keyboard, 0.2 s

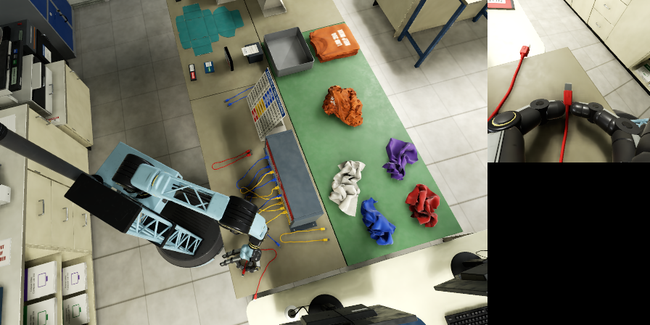R -78 1636 4, -31 69 -65, -94 -15 29, 6, tips 0 -17 159, 30 126 155, 0 12 161, -30 126 155. Camera 1659, -5 93 37, 100 5 0

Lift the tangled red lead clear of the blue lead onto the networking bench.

> a1 f7 s4 x6
